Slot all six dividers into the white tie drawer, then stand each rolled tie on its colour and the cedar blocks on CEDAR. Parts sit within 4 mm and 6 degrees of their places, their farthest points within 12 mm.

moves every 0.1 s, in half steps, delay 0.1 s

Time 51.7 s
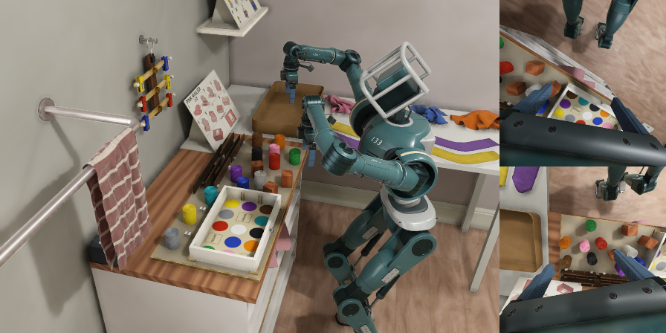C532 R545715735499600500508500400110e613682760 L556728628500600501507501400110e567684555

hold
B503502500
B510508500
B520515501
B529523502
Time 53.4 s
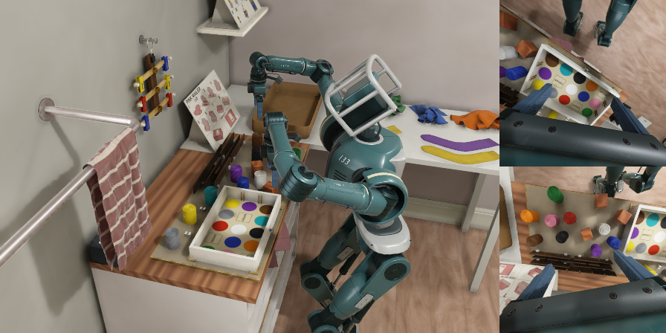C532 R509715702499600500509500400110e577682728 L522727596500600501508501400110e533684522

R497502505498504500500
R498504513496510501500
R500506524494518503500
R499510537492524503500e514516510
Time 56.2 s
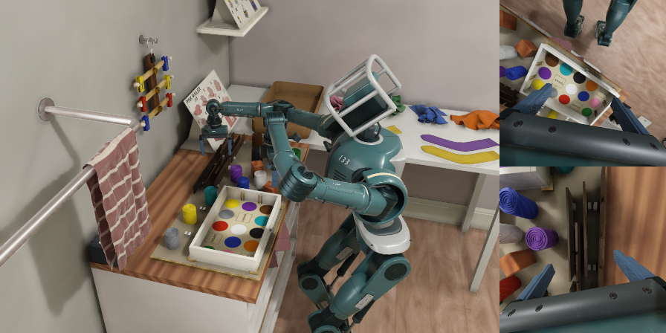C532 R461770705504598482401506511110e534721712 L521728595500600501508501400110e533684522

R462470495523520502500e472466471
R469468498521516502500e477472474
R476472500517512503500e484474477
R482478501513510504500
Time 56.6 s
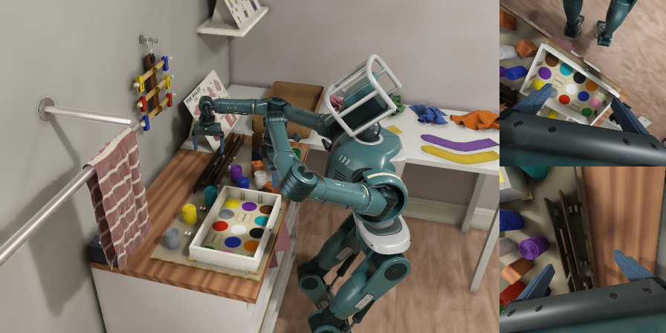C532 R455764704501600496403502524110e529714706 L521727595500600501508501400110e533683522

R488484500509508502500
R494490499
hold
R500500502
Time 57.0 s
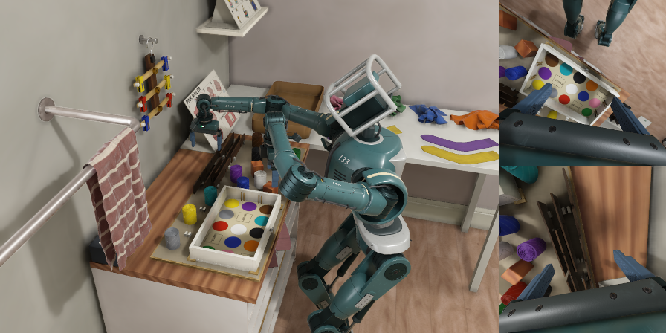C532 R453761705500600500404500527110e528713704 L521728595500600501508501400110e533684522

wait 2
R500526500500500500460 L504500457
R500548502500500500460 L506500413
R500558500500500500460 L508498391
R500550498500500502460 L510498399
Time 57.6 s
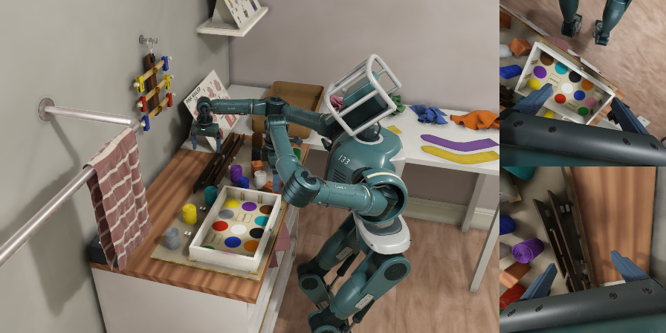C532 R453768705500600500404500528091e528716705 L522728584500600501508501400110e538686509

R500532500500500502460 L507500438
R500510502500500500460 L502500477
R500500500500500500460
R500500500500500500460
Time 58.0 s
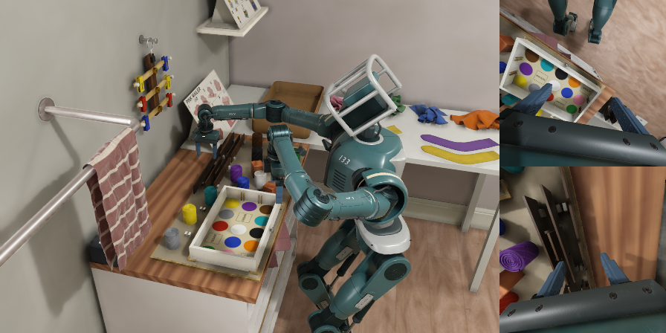C532 R453773705500600500404500528055e528718705 L523727573500600501508501400110e542688502

R500500500500500500464
hold
hold
hold
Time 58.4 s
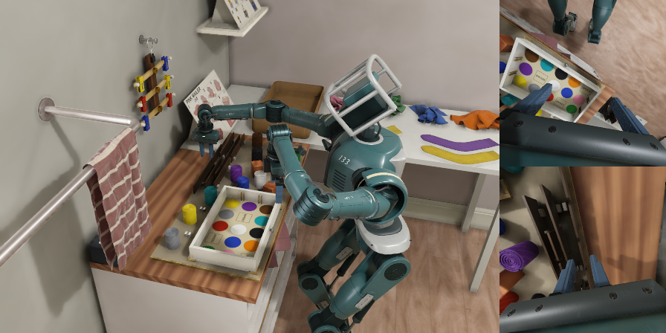C532 R453773705500600500404500528019e528718705 L523727573500600500508500400110e541688502

R503534504
R505568505
R505576505500502500500
R500560502
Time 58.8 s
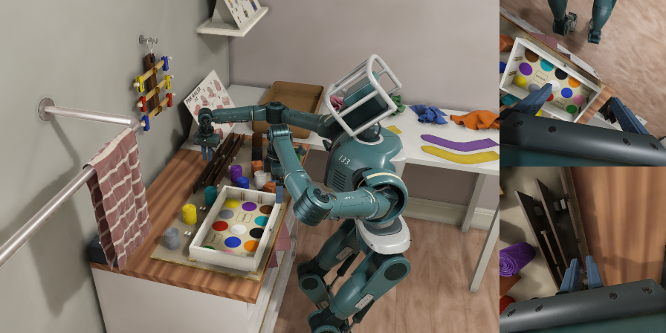C532 R454782706500600500404500528015e529722705 L523727573500600500508500400110e541688502

R500534500500500500500
hold
hold
hold
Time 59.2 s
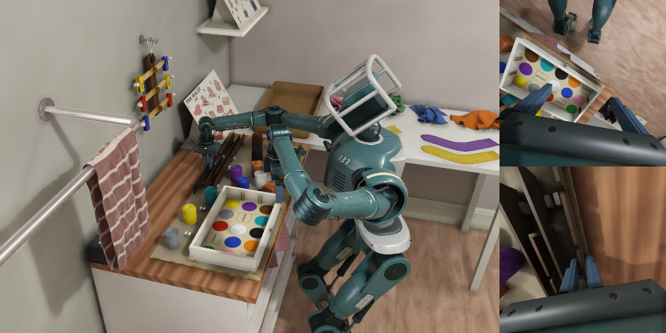C532 R454788706500600500404500528015e528724704 L523727573500600500508500400110e541688502

hold
R500500500500500500485 L504500457e528504462
R500496500 L508500411
R500474498 L510500388
R499448496 L508500391502500498500
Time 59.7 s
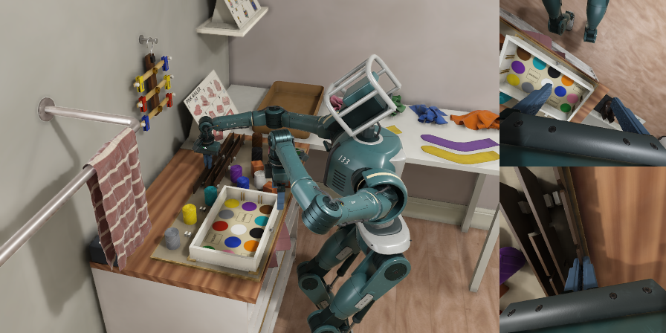C532 R454786706500600500404500528004e528724705 L524727558499600501508501400110e550691491

R505428481 L509500393
R511418459 L509500393e574528440
R520430429502500500500 L509500393e576526447
R526454408 L509500393e573528456
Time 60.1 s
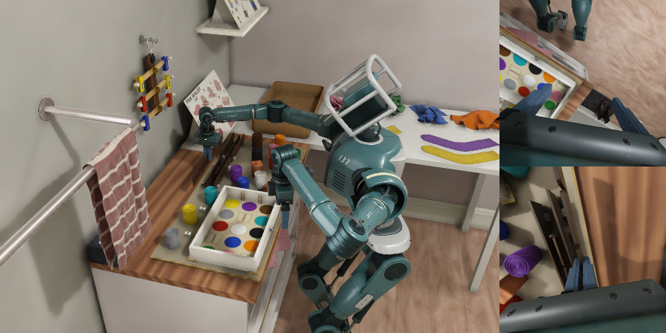C532 R456771697500600501404499528004e530717708 L526728536500600501508501400110e566698478

R528474395 L509500393e572528462
R529482393 L508500399
R531488391 L507500428
R529492391e484492481 L503500461
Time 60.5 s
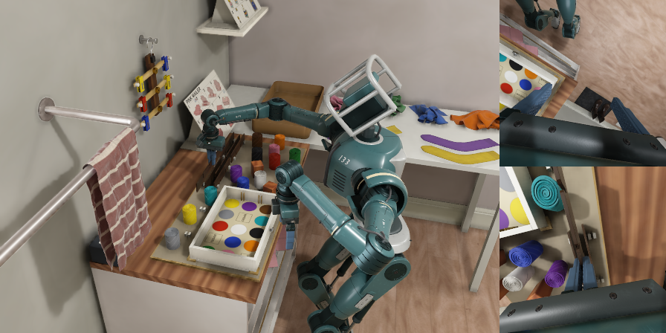C532 R462767675500600501404499528004e529716707 L528728516500600501508501400110e579704471

R529498391 L499500486
R529500391
R529502391
R529500391500500500500
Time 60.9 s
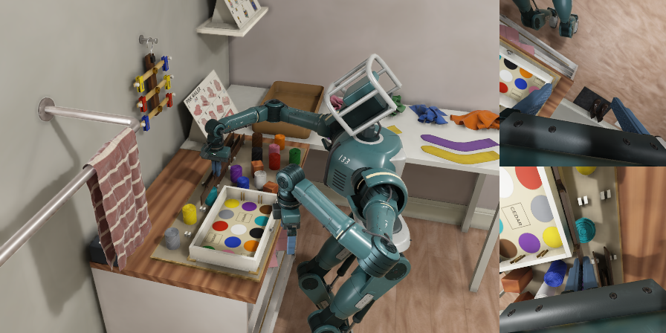C532 R468766652500600501404500528004e524716700 L528728514500600501508501400110e580704471

R529502393
R529504393
R529508391
R529510391
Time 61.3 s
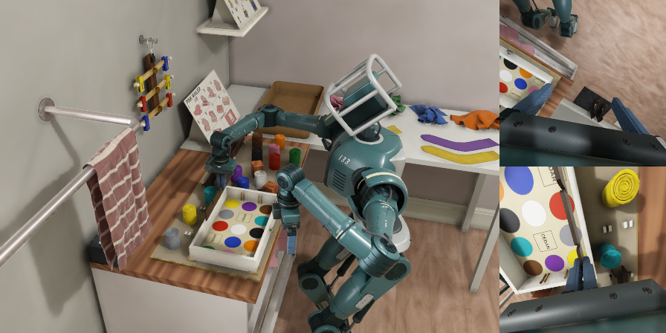C532 R474767629500600501404500528004e519716688 L528728514500600501508501400110e580704471

R527510391
R526512398502500500500
R523512416
R517510440
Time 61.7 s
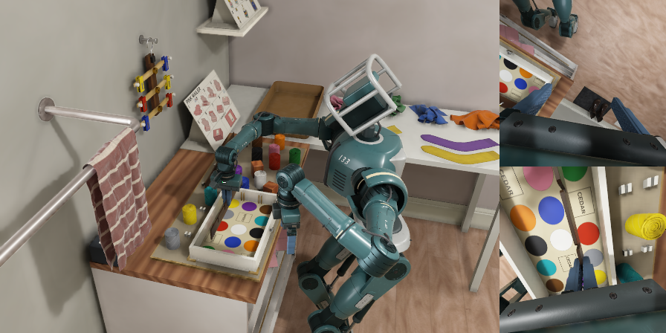C532 R479770608500600503404500528004e514718672 L528728514500600501508501400110e580704471

R509506470
R502502489
hold
hold
R496512503
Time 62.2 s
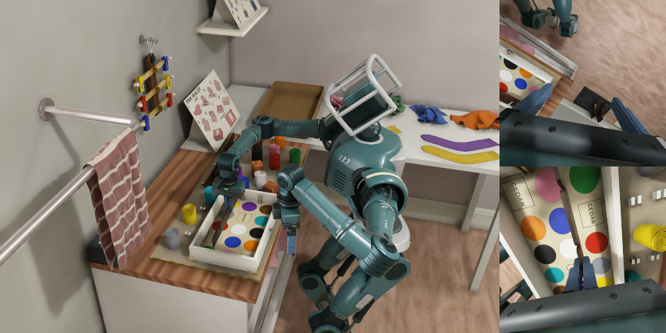C532 R480771604500600502404500528004e514718669 L528728514500600501508501400110e580704471

R494522503
R496518499
R499508494498498500500
R499506496496498501500
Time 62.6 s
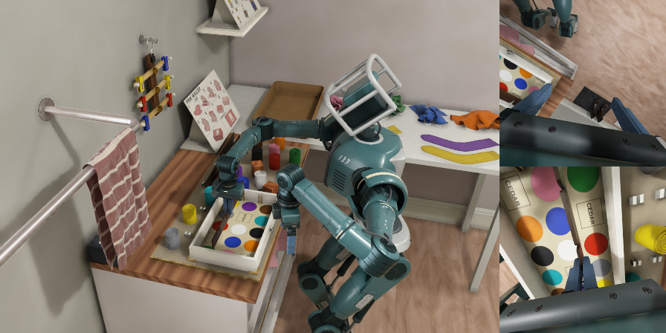C532 R479774604500600502404500528004e514720669 L528728514500600501508501400110e580704471

R500512500496500501500
R500524502
R500532502
R500522500
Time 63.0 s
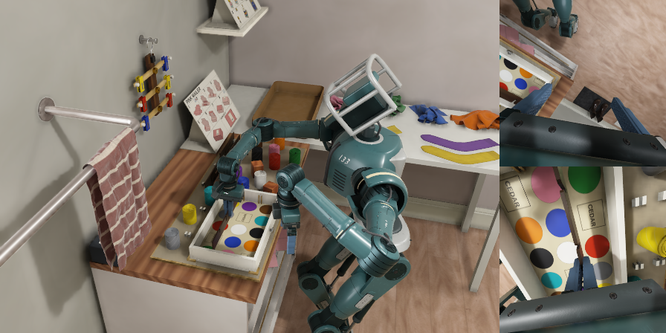C532 R479777604500600500404500528004e514722670 L528727514500600501508501400110e580704471

R500510500
hold
hold
R500524500
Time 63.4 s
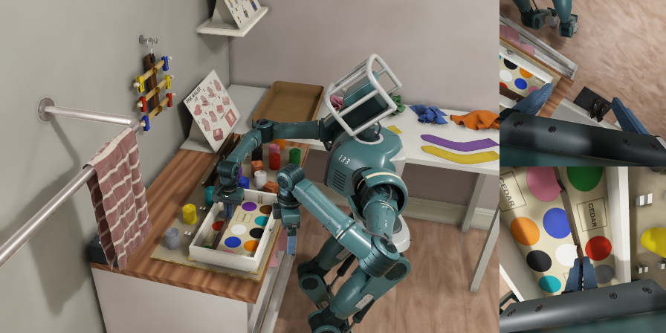C532 R479779604500600500404500528004e514723670 L528728514500600501508501400110e580704471

R500544500
R500544500 L500500500
R500530500
hold
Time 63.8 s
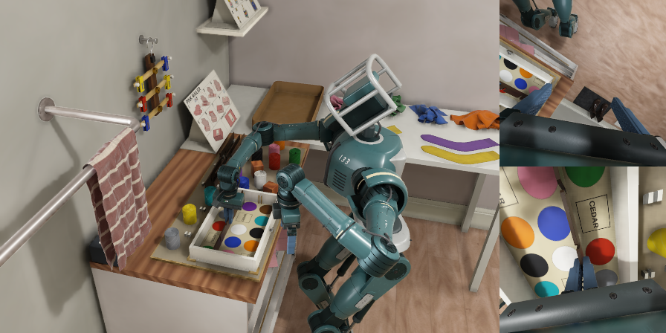C532 R479786604500600500404500528004e514726670 L528728514500600501508501400110e580704471

R500506500
hold
hold
R500500500
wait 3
R500500500500500500511
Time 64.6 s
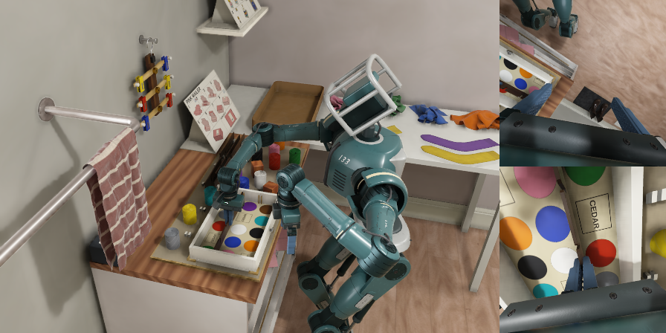C532 R479787604500600500404500528004e514726670 L528727514500600501508501400110e580704471

hold
hold
hold
R500492500
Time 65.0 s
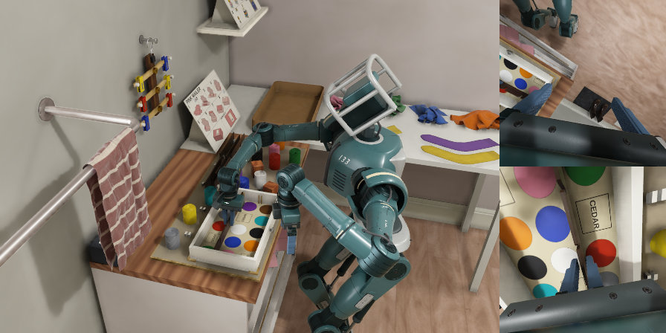C532 R480787604500600500404500528015e514726670 L528727514500600501508501400110e580704471

R500472500
R499450508
R498434531
R497434560
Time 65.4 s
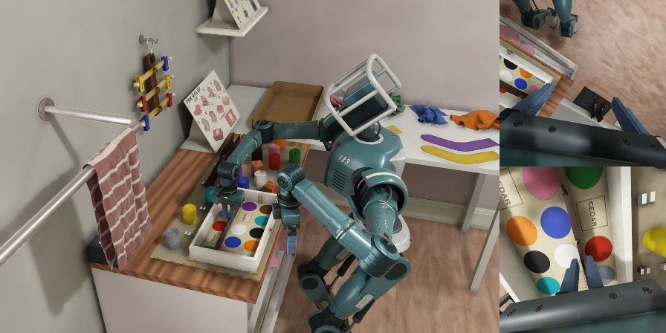C532 R479778606500600500404500528015e514722673 L528728514500600501508501400110e580704471

R497452584
R496472600
R497486606
R495490607
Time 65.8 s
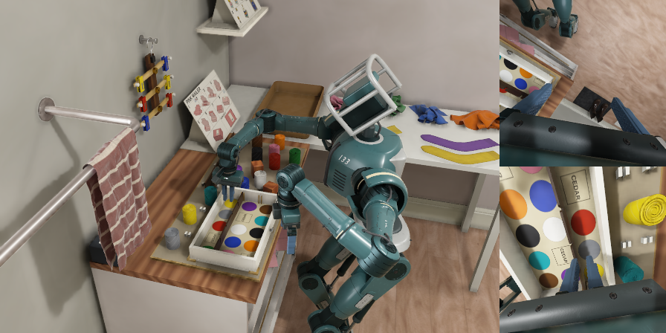C532 R479770623500600500404500528015e517719685 L528727514500600501508501400110e580704471

R495494607
R495496607
R497498606
R497500606
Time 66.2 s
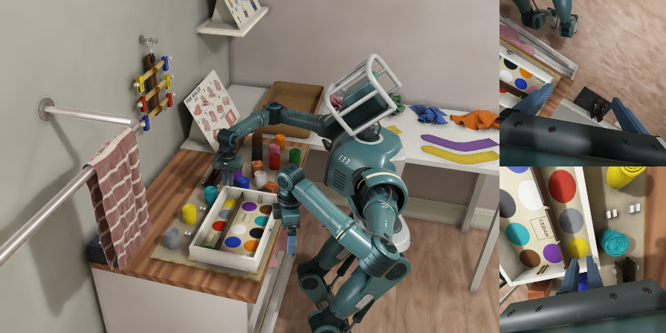C532 R478769649499600500404500528015e528718705 L528727514500600501508501400110e580704471

R497500608
R496502609
R495504607
R495504605
